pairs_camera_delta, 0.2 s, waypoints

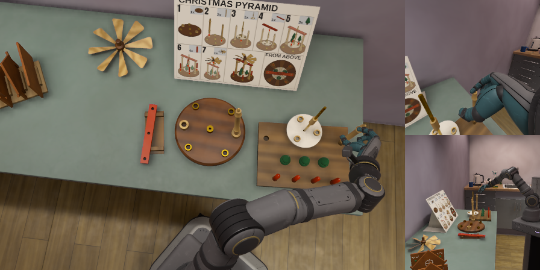R 395 -3 990, -29 -42 86, 91 -40 11, 24, tips 13 14 104, 13 65 105, 6 37 62. Base. Camera 1192, -1 -27 -96

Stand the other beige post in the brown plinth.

position x=+58 y=+3 z=+21 rotation rx=+0.3 ry=+1.3 rz=+4.7 grip=+1 thumb thumb_x=+0 thumb_y=+0 thumb_z=+0 index index_x=+0 index_y=+0 index_z=+1 middle middle_x=+0 middle_y=+0 middle_z=+0 | base forward=+0 left=-1 turn_left=+0.0
